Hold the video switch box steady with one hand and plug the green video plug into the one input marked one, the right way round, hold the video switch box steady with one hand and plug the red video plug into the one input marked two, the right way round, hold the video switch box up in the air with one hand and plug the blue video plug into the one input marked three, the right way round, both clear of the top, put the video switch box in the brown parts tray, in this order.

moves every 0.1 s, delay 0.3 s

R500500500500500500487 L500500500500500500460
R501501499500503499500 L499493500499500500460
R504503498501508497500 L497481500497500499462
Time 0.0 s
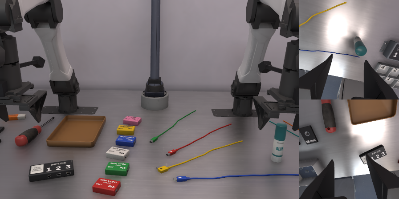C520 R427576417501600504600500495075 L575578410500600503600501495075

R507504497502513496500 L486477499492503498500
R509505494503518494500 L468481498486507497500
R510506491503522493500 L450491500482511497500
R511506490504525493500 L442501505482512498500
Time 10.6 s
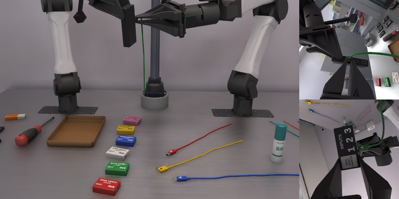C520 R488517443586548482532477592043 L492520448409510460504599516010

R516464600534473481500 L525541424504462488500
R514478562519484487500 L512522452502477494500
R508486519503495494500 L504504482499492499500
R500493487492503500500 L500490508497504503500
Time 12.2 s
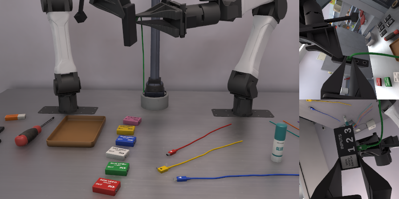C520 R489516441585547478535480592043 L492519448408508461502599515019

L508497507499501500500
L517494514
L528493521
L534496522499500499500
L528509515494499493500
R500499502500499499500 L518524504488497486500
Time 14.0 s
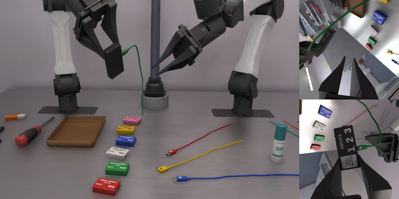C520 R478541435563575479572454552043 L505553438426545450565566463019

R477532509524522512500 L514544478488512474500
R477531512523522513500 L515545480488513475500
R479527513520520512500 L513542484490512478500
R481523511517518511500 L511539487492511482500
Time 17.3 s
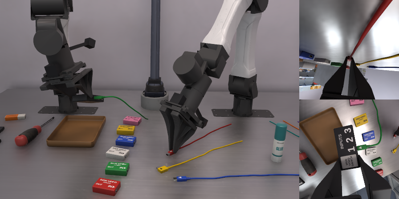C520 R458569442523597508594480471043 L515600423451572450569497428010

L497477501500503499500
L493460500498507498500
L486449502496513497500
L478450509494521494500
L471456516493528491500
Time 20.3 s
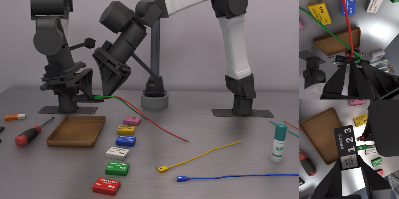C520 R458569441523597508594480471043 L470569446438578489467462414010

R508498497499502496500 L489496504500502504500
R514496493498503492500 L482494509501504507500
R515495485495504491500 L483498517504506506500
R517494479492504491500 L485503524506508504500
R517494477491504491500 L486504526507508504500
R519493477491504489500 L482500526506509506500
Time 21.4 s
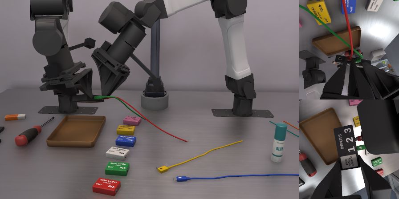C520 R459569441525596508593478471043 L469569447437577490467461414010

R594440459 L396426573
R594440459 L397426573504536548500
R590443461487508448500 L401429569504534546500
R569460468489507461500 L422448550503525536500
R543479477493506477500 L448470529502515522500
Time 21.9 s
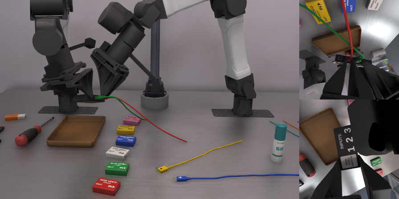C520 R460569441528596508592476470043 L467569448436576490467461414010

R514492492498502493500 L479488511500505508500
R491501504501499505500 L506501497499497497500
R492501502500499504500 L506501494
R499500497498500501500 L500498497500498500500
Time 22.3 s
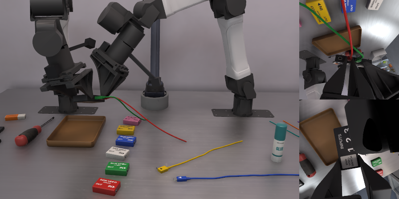C520 R459569441525596509593478470043 L468569448437577490466461414010

R502499497498500499500 L497498500500499501500
L498497498500499501500
hold
L498497499
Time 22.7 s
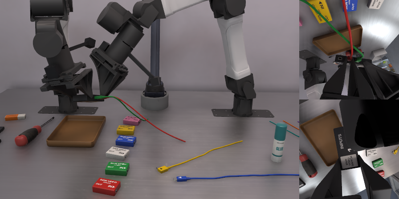C520 R458569442524597510594480471043 L468569448438578489467461414010

L498497499500500501510
L497498500500500501509
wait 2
L500497498
L508493496
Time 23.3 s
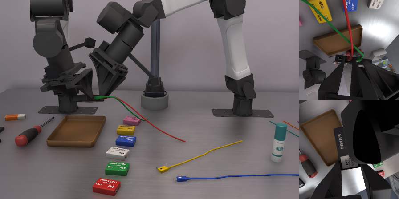C520 R458569442524597510593480470043 L468569448438578489467461414019

L519487495499500500500
L532479494
L540476491501499500500
L541487477504496499500
L537503461508494498500
R502500498499500500500 L532517450510492498500
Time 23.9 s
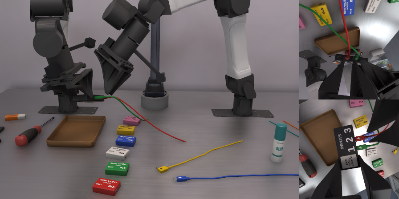C520 R458569442524597510593480470043 L474566446438578488467461414019

R503500497499500499500 L530521447511491500500
R505501497500500498500 L529522446511490502500
R507501497501500498500 L530524446511489503500
R510501496502500497500 L532526448511489504500
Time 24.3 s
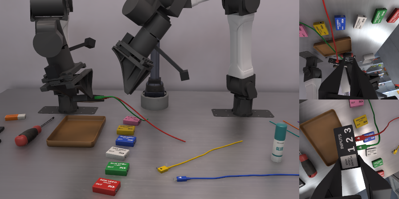C520 R458570442524597510593480471043 L488565433440580490473468409019

R511500495502500496500 L534529451510489504500
R512499495502501495500 L536530454510490505500
R512499496501501495500 L537532458509490506500
R512499497501500496500 L535532465508491506500
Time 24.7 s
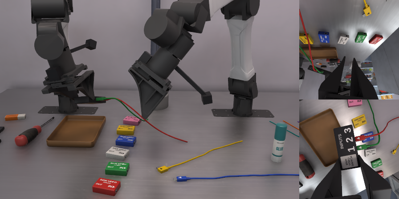C520 R460570441525596511593479471043 L500574413439579493487481403019

R511499497501500496500 L530530473506492505500
R509499497 L521526482505495503500
R507498498501501497500 L513522490503497502500
L507515496
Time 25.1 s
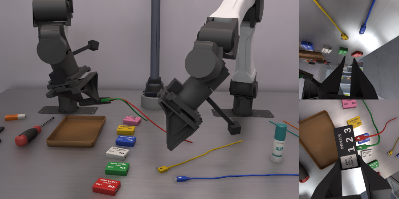C520 R463571440529595513592476470043 L513585398434575493501492400019

hold
hold
hold
L498507502502500500509
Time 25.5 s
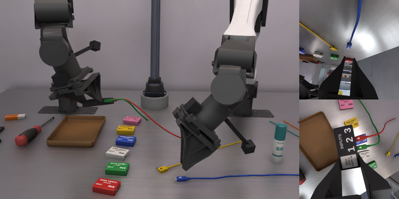C520 R465571439531594514592474469043 L519593393432573492507496400019

L496512504
L497518504502500500500
L497520504502500500500
L498518503
L498514502
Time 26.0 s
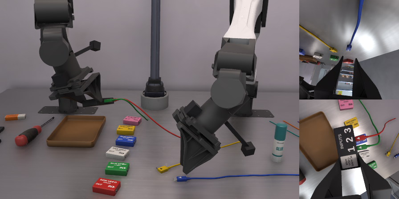C520 R465571439531594514592474469043 L519594393433573493507497400028

hold
hold
hold
L499504502501500500472
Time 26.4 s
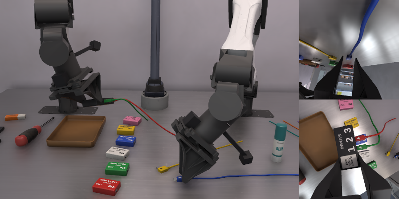C520 R465571439531594514592474470043 L518600394433574494507498400028

hold
hold
hold
L499497502501500500500
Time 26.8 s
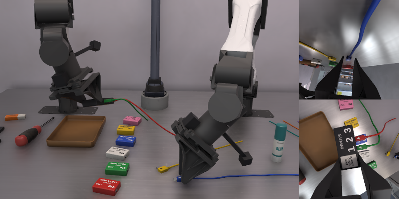C520 R465571439531594514592474470043 L518600394432573493507498400014

L499483500500501500500
L495467504499502499500
L486453513497503498500
L480448524495505496500
L474451536493508495500
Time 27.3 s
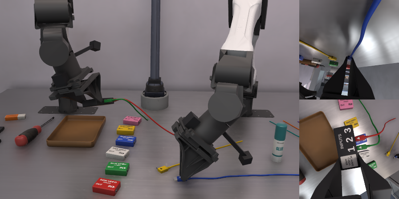C520 R465571439531594514592474470043 L519599394433574494507499400010

L470457546492511494500
L469463552491511493500
L472468557491511493500
L476471561491511494500
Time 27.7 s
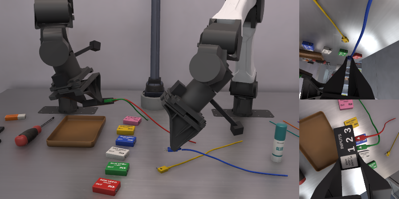C520 R465571439531594514592474470043 L512583402436577495500494400010

L479474563490512495500
L479477565488512496500
R503498500501500499500 L477488558489511496500
L475503545492508497500
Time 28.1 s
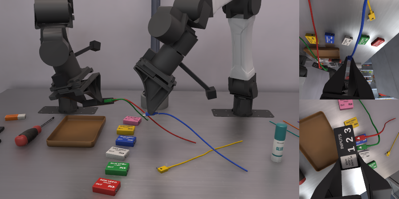C520 R465571439531594514592474470043 L500570422441581495484482403010

L475515528495505498500
R503497500 L480519515
L487515506
hold
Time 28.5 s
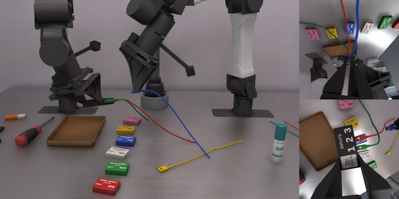C520 R465571439531594514592474470043 L491565443444583492469471410010

L498504500
R503498501
hold
L495504501500501499500
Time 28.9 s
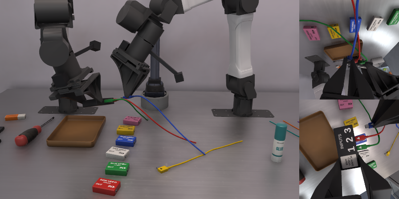C520 R465571439531594514592474470043 L485570447445583492467469411010

L488506503500504499500
L484506503
L485503502
L488501502
L490500502
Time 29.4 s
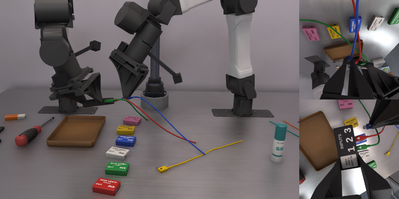C520 R465571439531594514592474470043 L483571448445583493465469412010

L492500502
hold
hold
hold
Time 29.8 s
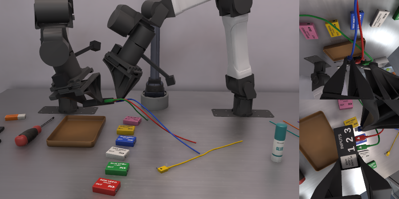C520 R465571439531594514592474470043 L479572449445583494463469412010

R510494497500502495500 L489497503500502504500
R517491494499503492500 L481493504500503507500
R518492496500503491500 L473485500499503511500
R519493499501503491500 L466477495497502514500
L465475495
R519492500502503491500 L466477496496503514500
R520490503503503490500 L467478495
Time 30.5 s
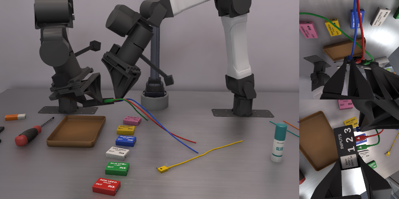C520 R466571438532594514592474470043 L478572449445583494464470412010

R524487503504504488500 L466480497
R538479490499507480500 L452480512500509520500
R554467475494510469500 L435476530504516526500
R574447468493512455500 L411461548507525537500
R592428462492513443500 L392446563508532547500
R594424461492513441500 L388443566508533549500
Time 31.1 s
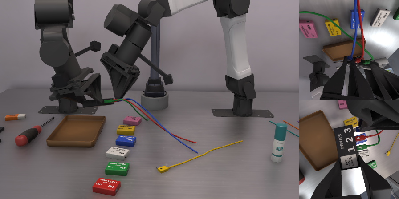C520 R467571438534593513591472469043 L477571449445583495464471411010

R593424461 L389443566
L390443565508534548500
R589428463492512444500 L394446562507532546500
R570449469492511458500 L416461546506524536500
R546471478494508474500 L444479527504515523500
R517488492498503490500 L476493510501506509500
R493499505501498502500 L503503498499499498500
R495499503501499502500 L503503497499498498500
R509496497500502495500 L492500500501500503500
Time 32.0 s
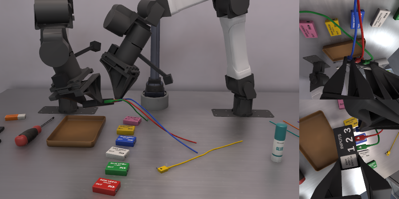C520 R466571438532594514591473469043 L478572449446584495464471411010

R514494494499504492500 L486498502
L490498501501501504500
hold
hold
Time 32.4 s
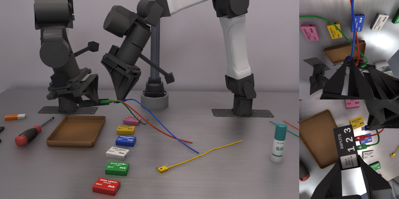C520 R463572439527595515593478472043 L479573449449586493464471411010

hold
R512495496500503494500 L487496504501502505500
R518492492498504491500 L479492507501504509500
R518494488497505491500 L473484508500505515500
R518496484495505491500 L468476509500506520500
R518496483 L467475510500506520500
R522492483494505488500 L465474512500508519500
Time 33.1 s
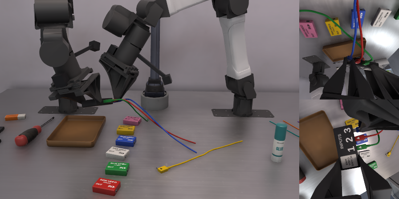C520 R465571439531594514592474471043 L478572449447585494464471411010

R541479480495508477500 L449470522502512523500
R563462476495511464500 L429463535504519531500
R585438470495513449500 L403444554505528543500
R602417466495514437500 L382425571506536554500
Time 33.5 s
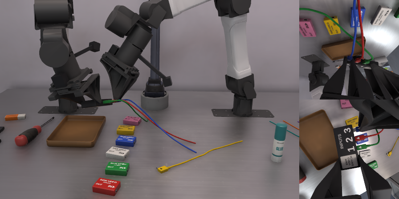C520 R465572438530594514592475470043 L477572449443582493466468412010

R604412466495514435500 L379422575506538556500
R599417467495513438500 L384425571505536553500
R578441471495511454500 L409445551504527540500
R552467478495509471500 L438468529502517525500
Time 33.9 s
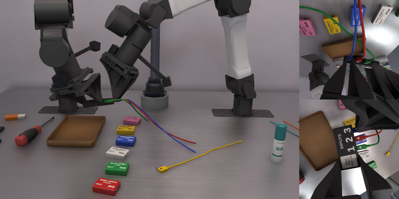C520 R467571438534593514591471469044 L475572450441580494466468411010

R521486493498504489500 L472487512501507510500
R496499505501499503500 L500500499500499498500
R497499504 L501501497500498498500
R503497499499501498500 L496499498501500501500
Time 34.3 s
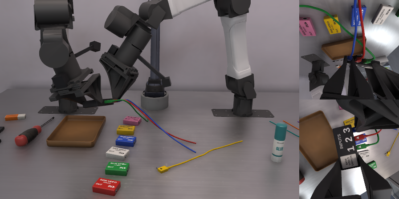C520 R466571438533593514591473469044 L476572450442581493466468411010

R506497498498501497500 L494498499
hold
R504497499
hold
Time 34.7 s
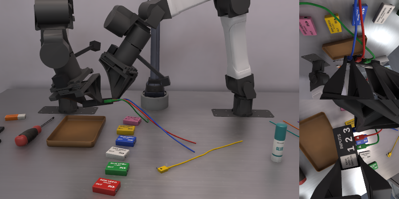C520 R465571439530594515592475469044 L476572450444582492466468411010

L495498500500501502510
L494498500500501502509
hold
hold
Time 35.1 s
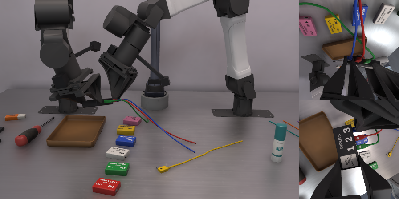C520 R465572439530594515592475470044 L476573450444583493466469411010

L498498499
L502497498
L508495497
L515490496
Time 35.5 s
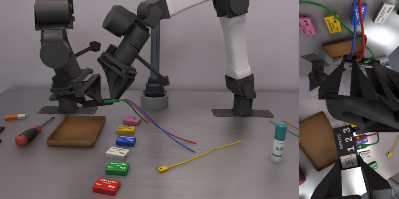C520 R465572439530594515592475470044 L476572450444582493466469411019

R504497501500500498500 L519485496
R499501506501497501500 L521481497499500500500
R492507513503493505500 L523481497
R483514519507489508500 L525482498
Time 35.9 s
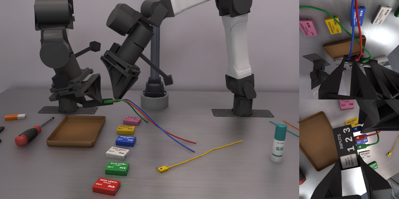C520 R465572439530594515592475470044 L479570448443582493465469412019

R476519522510487510500 L525484498
R474523520511488509500 L522486499
R475523516510490507500 L519488499
R479519512508494504500 L515491499
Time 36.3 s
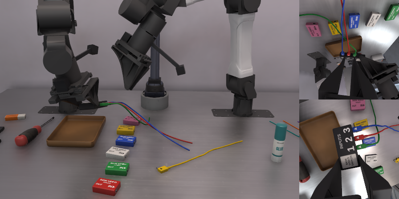C520 R460575443521595522596484478044 L487563447443582492466468412019

R484514508506497502500 L512494499
R491507506
L504498501
L502499501
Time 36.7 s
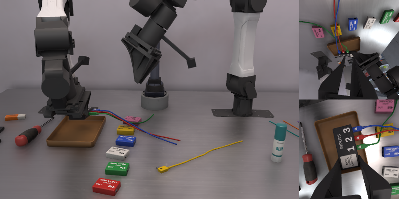C520 R452584447509594533599494488044 L494559447443582492466468412019

R499500503
R499500503502500500509
R497502504
R494505504
R492509504503500501500
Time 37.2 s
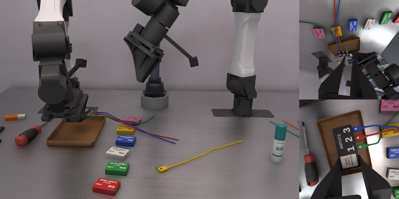C520 R450585448509594534599495489044 L495559447443582492466468412019

R491511504503499502500
R491514504503499502500
R492515505503499501500
R494517505
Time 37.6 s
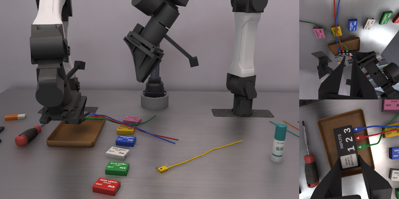C520 R449587448508593535599495489044 L495559447443582492466468412019

R496517505
R497516505
R498515504
R499513503
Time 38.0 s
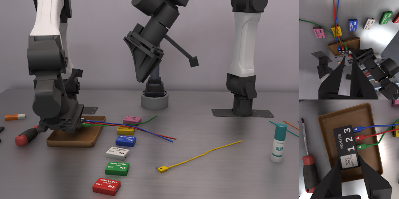C520 R446593449507593536599497489044 L495559447443582492466468412019

R499511501
R498509500501500501500
hold
hold
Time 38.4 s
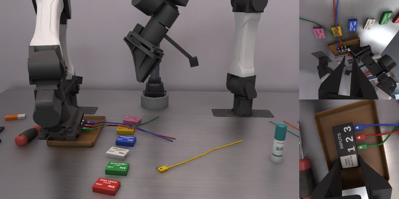C520 R446598450507593537599497490044 L495559447443582492466468412019

R498509500501500501514
hold
hold
hold
R499498499499500500500
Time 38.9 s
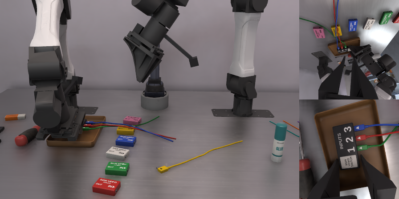C520 R446598450506592539599498489058 L495559447443582492466468412019

R499487497498500500500
R499470495496500500500
R500454491492501499500
R500447489489501497500
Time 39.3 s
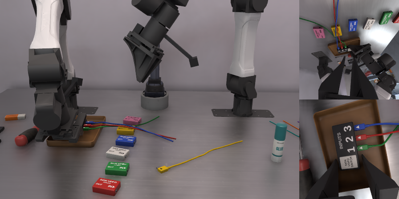C520 R446598450507592538599497489058 L495559447443582492466468412019

R500448490486501497500
R500456492486502498500
R500467494488502498500
R500478495492502498500
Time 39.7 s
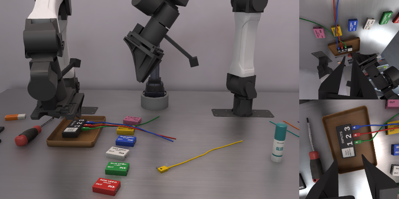C520 R446582446509595528599494489058 L495559447443582492466468412019

R500488497496502499500
hold
hold
hold
